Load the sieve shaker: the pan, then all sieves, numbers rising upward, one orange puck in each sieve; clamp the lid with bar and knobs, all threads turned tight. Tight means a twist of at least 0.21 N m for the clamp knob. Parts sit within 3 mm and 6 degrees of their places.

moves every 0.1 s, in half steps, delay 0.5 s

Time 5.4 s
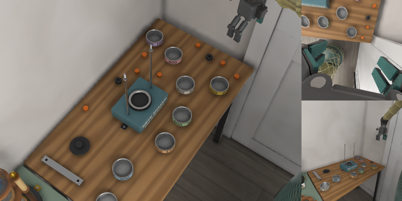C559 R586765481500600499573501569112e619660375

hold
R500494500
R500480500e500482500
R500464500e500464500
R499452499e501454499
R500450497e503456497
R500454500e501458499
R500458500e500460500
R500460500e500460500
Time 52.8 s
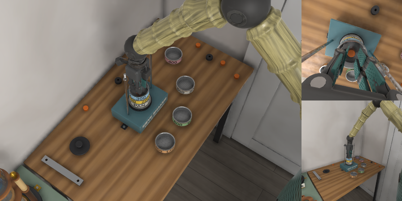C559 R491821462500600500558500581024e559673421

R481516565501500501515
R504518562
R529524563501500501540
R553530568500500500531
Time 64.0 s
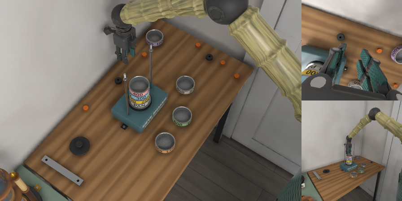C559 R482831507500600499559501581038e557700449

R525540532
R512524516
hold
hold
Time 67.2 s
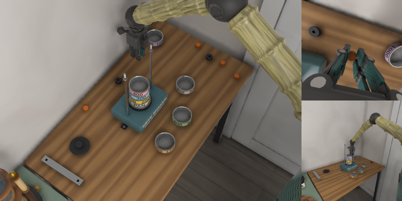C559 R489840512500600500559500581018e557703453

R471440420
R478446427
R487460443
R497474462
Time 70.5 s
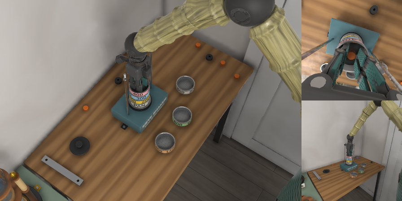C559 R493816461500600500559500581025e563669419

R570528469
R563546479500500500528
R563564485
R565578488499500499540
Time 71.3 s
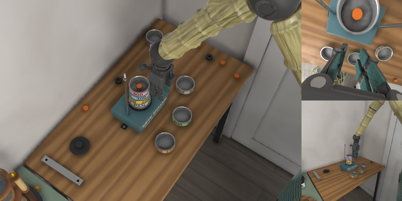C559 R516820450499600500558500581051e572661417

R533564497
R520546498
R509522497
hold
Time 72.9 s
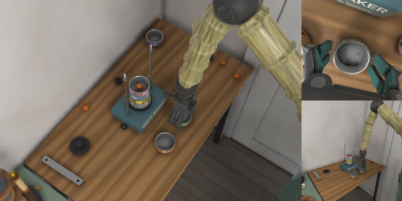C559 R537858447500600500559500581095e557683432

hold
R499496499
R500482497
R499462496
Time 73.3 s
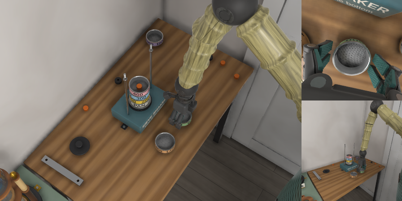C559 R536859447500600500559500581080e557683432

R496434493
R492412488
R485400484
R478396480
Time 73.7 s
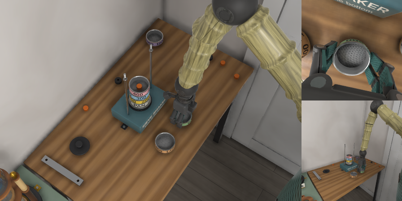C559 R536858447500600500559500581078e557682431

R470400477
R465408478
R459422489
R452438501
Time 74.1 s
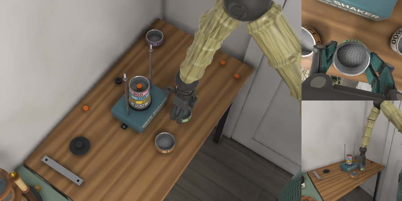C559 R535846446500600500559500581078e563672426

R439452520
R423460537
R414470549
R412480556
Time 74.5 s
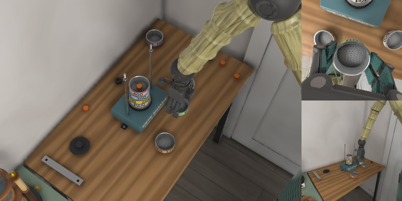C559 R528822441500600501558499581078e575656411

R416488557
R425492555
R442496541
R461500529
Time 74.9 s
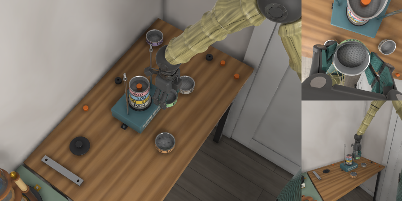C559 R514812446501600500558499581078e573657410

R481500512
hold
R501498499
hold
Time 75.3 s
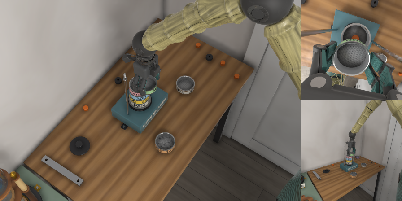C559 R497810458501600500558500581078e566665416

R500500500
R500510500
R500518500
R499520499
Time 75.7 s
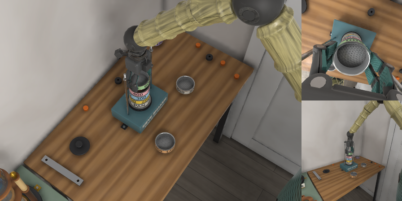C559 R493810460500600500558500581078e565666417

R499516499
R501512499
R501508499
hold
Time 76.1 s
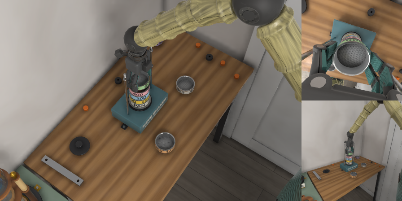C559 R493811461500600500558500581078e564667417

hold
R500502500500500500511
hold
hold
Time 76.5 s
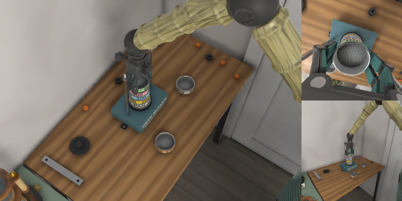C559 R493815461500600500558500581078e563669418

hold
R500490497
R500474497
R504466496
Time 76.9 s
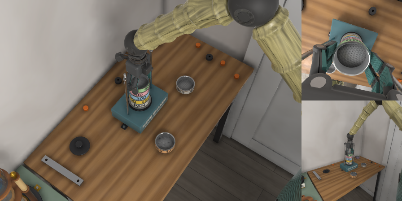C559 R493815461500600500558500581088e562669418

R513470490
R529478481500502500492
R549486467
R569492457500500500472
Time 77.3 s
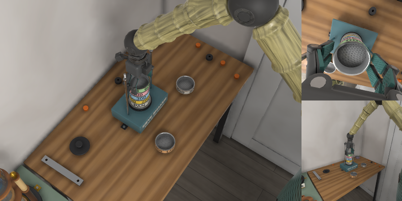C559 R493813460500600500558500581089e564667417

R585496453
R596504459499502499471
R600510469499504499500
R598518487499506499491
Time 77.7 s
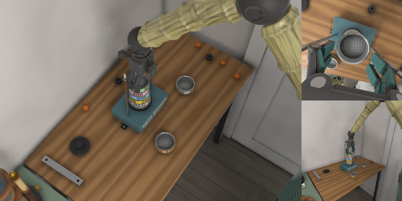C559 R499808456500600500559500581081e569662414

R597524507499510499500
R591530527499512499500
R586534545500512500500
R579536557500512500500
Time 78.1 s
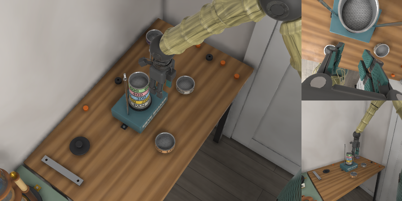C559 R519809448500600500560500580041e579654410

R573536566501514499500
R566536573501514499500
R562538577501514499500
R560538581501514499500
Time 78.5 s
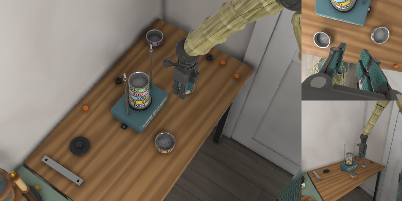C559 R539815453499600500566501575038e586652417

R556538582501514499500
R553538582501512499500
R556538582501512499500
R556538582500514500500
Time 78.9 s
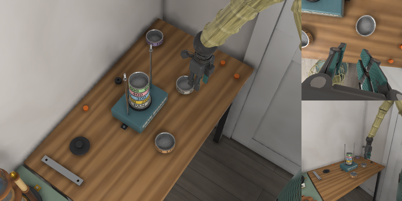C559 R553823468499600500574501568038e591657431

R554538581500514500500
R556538579501512499500
R557540578501510499500
R553540574503508500500
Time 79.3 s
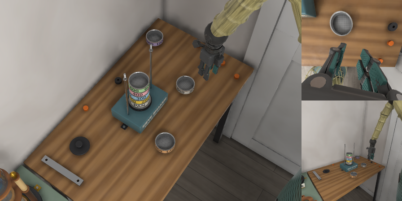C559 R566832487500600500580500560038e595664446

R549540566503506500500
R538538552
R522532532
R511520514
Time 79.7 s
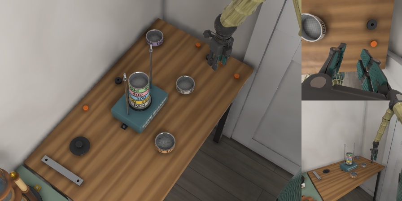C559 R578840504500600499585500552038e602673460

R504508504
hold
hold
hold
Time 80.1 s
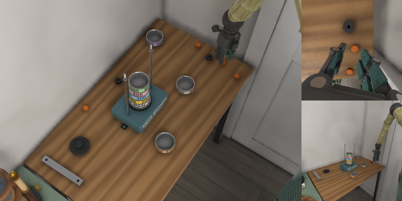C559 R586849516500600499587500550038e607682469

hold
R500522497
R500546497500500500497
R499550499
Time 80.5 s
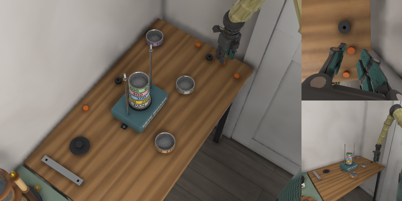C559 R586850517500600500587500550038e607683470

R500536500
R501516499
R500502497
hold
R499498499500500500477
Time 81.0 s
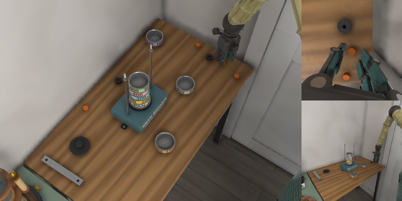C559 R586857516500600500587500550035e605689474

hold
hold
hold
R500498497
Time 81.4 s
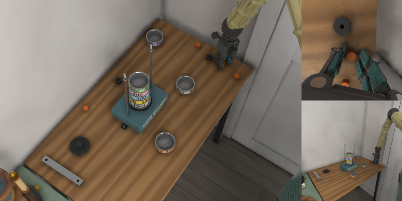C559 R586860516500600500587500550035e604691475

R497488497500500500492
R493476493
R479464478
R466456464
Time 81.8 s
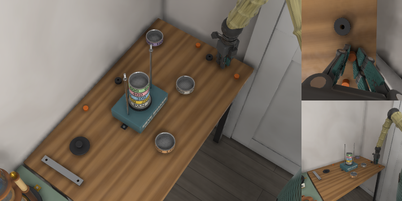C559 R586860516500600500587500550019e605691475

R452450449500498500500
R442446439500496500500
R438444435500492500500
R435444432500488500500e476452443
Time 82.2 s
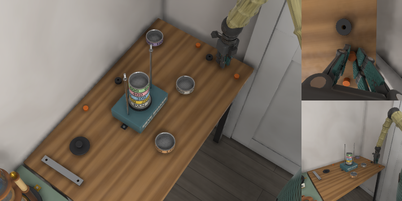C559 R585857515500600500587500550018e604687472

R434446433497486500500e479456443
R435448435497486500500e478458441
R434448433500484500500
R434446433500484500500
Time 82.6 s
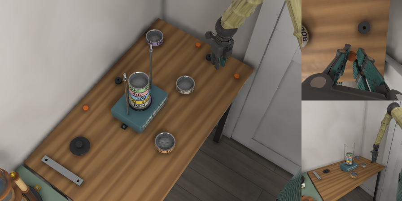C559 R575846504500600500585500552018e596676460

R433448432499484501500
R432448434499484501500
R430452437499484501500
R425454439499484501500
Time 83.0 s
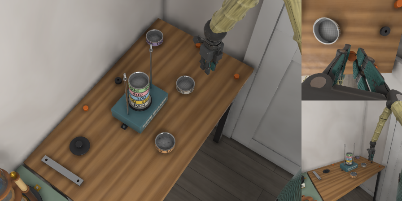C559 R561835490500600500580500561018e591667446

R422456438499484499500
R420460441500484500500
R417462441499486501500
R417464444499490501500
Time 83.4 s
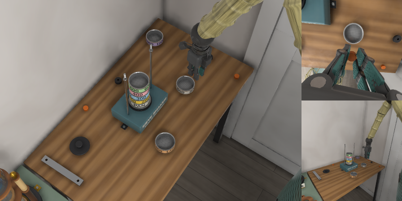C559 R546823475500600501571500570018e587659432

R416464455499494501500
R413468466500496500500
R413472489
R415478512
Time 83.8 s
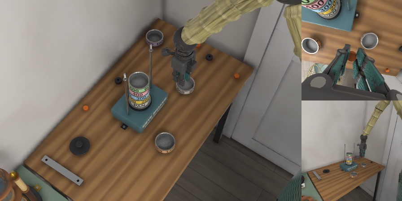C559 R531815464500600501564499577018e583656423

R423486529
R434494538
R454506530
R473516518
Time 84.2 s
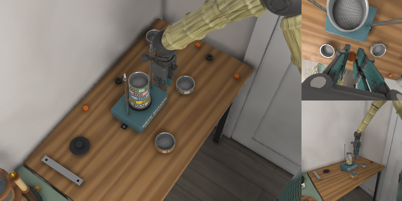C559 R511807453501600500559499581018e575657412

R490528507
R499534501
R501536501
R500532500
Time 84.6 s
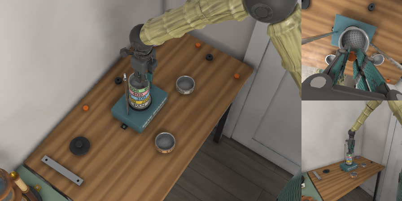C559 R495804459501600500559500581018e568663415

R501518499
hold
hold
hold
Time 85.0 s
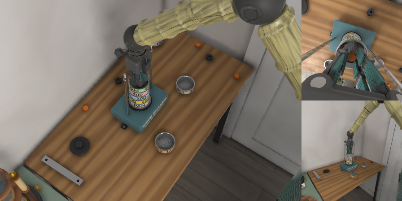C559 R493811461500600500559500581018e564667418

R500500500500498500510
R499500499500498500506
hold
hold
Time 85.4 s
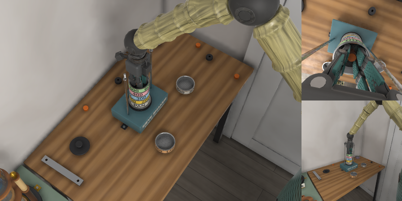C559 R493814461500600500559500581018e563668418

R500496500
R500482500
R501466499
R506462495
